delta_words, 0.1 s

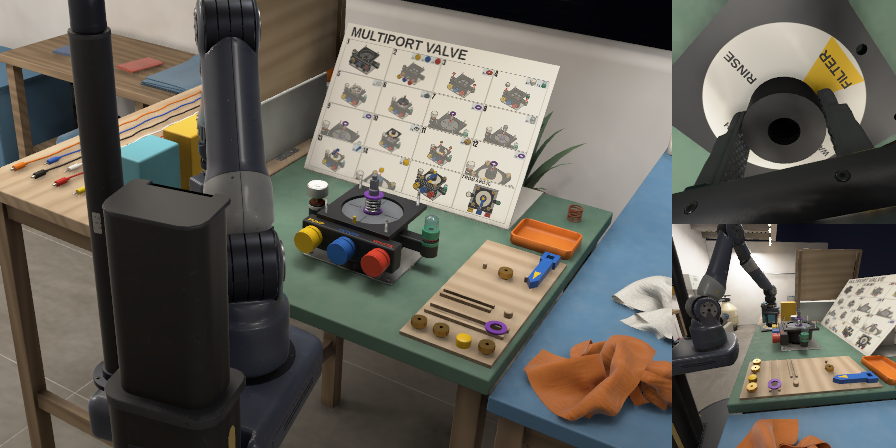R -199 844 1520, 0 100 0, -75 0 -67, 55. Base. Camera 870, 2 48 88, 100 -4 0

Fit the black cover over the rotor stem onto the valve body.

R up 17 close 10 B500500500
